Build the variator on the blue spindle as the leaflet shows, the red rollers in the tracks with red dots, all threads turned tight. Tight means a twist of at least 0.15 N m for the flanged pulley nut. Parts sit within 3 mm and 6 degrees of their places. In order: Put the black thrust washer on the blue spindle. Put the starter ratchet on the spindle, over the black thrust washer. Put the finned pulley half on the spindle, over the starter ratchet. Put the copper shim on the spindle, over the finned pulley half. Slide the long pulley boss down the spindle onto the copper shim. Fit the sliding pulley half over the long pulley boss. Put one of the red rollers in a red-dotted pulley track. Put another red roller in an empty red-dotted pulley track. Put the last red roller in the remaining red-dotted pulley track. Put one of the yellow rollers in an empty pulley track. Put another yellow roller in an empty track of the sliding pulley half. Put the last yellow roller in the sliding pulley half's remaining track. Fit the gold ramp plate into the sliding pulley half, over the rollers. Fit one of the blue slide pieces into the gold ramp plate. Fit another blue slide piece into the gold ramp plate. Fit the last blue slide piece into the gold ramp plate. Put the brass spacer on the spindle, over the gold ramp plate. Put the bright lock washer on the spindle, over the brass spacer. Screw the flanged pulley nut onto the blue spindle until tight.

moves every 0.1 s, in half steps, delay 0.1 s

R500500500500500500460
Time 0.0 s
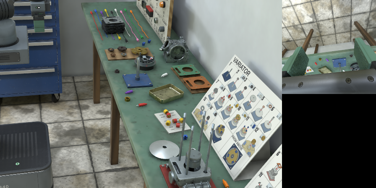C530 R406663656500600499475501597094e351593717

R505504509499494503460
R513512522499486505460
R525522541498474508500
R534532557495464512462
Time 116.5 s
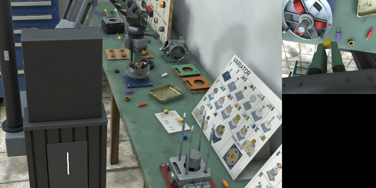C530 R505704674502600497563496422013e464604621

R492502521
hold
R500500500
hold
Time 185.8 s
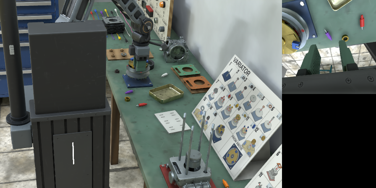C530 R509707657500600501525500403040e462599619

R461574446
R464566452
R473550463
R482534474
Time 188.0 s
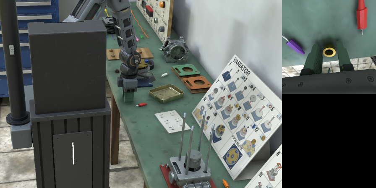C530 R500736643500600500525500403027e476607626

hold
hold
hold
R502480503
R505460509
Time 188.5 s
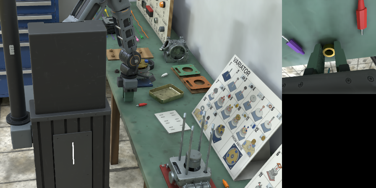C530 R500736643500600500525500403023e476607626

R513444522
R524434540
R530424550500500500500
R532418553
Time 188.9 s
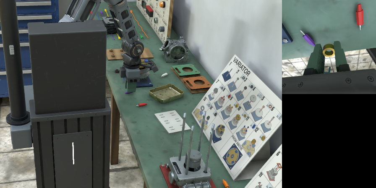C530 R502724648500600500525500403023e468602622

R531418556
R528424563
R520442577
R512462591
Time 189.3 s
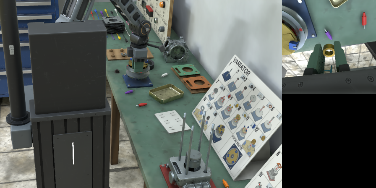C530 R509706661500600500525500403023e462599621

R505482595
R498496587
R496502568
R498502548
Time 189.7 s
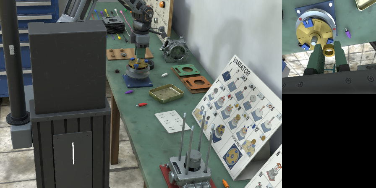C530 R510700680500600499525500403023e464603629

R498500524
hold
hold
hold
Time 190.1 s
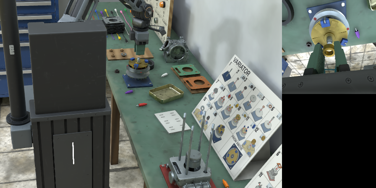C530 R509700687500600500525500403023e465605633

R502510499
R501518497
R499518498
R500514500
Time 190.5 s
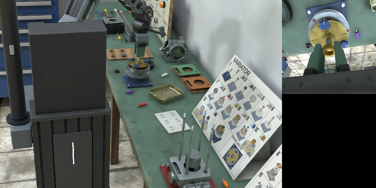C530 R509703687500600500525500403023e466605633

R500512500
R500514500
R499514498
R500514500
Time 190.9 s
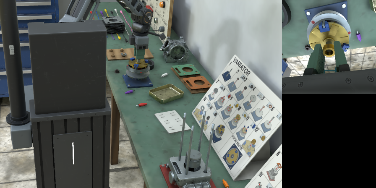C530 R509706687500600500525500403023e467606634

R500516500
R500518500
hold
hold
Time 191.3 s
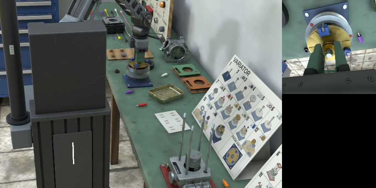C530 R509710687500600500525500403023e468608636

R500500500
hold
R500500500500500500510
hold
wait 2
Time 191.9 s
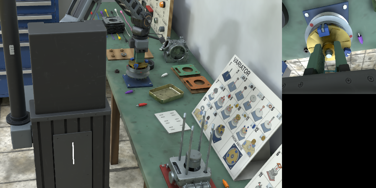C530 R509710687500600500525500403023e468608636

hold
hold
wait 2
R500480500
R499462503
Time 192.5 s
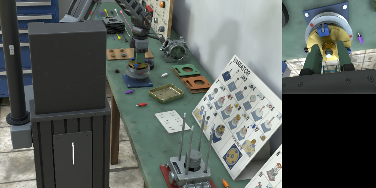C530 R509709687500600500525500403033e468608636

R496466509
R495478519500498500513
R492484530498496501500
R489486539500494500500
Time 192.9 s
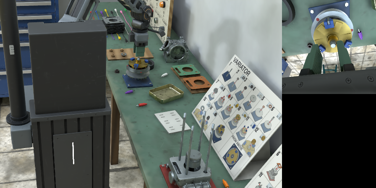C530 R509702690500600500526500403033e466606634

R483488557500492500500
R478486576500490500500
R476488589500490500500
R473492595500490500500
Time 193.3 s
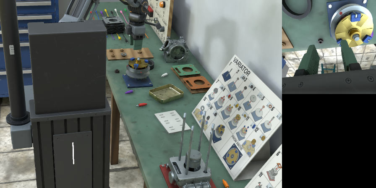C530 R504699704500600500532500405046e465609640

R472498598500490500500
R472506598502490499500
R473520595503490501500
R474536593501490502500
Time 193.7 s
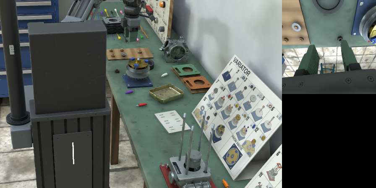C530 R498699725500600500539500408046e464619653

R477554583500490500500
R480566572502490499500
R482572560502492499500
R486570548502494499500
